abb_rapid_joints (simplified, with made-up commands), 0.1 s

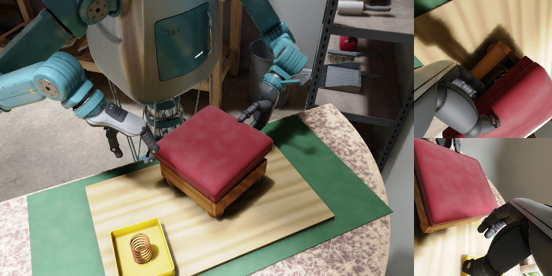R joints -9 60 30 130 81 -78 -12, 381 -358 938, 0 0 -100, 80 60 0, 50, tips 15 14 125, 21 79 125, 4 80 125. L joints 42 18 -47 100 71 -69 140, 447 -81 890, -2 -100 -1, 3 -1 100, 35, tips 15 -23 124, 20 -73 125, 4 -74 125. Torso joints 264. Base. Camera 892 -621 1475, -54 51 -67, 69 72 -1
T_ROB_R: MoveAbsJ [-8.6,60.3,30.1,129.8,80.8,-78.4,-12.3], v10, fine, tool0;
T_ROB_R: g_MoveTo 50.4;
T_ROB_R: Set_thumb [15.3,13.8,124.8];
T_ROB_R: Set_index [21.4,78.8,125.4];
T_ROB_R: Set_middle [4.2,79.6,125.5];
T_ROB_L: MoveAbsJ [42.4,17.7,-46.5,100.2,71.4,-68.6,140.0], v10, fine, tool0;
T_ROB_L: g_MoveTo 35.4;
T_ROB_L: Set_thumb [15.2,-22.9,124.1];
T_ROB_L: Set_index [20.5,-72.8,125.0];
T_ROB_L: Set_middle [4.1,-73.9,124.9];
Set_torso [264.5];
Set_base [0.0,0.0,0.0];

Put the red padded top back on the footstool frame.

T_ROB_R: MoveAbsJ [-8.5,60.3,30.1,129.8,80.7,-78.5,-12.2], v10, fine, tool0;
T_ROB_R: g_MoveTo 50.8;
T_ROB_R: Set_thumb [15.4,14.2,124.7];
T_ROB_R: Set_index [21.3,78.7,125.5];
T_ROB_R: Set_middle [4.2,79.8,125.6];
T_ROB_L: MoveAbsJ [42.1,17.8,-46.3,100.2,71.7,-68.3,139.6], v20, fine, tool0;
T_ROB_L: g_MoveTo 20.4;
T_ROB_L: Set_thumb [19.4,-60.9,108.1];
T_ROB_L: Set_index [20.0,-47.5,117.2];
T_ROB_L: Set_middle [4.5,-62.8,121.8];
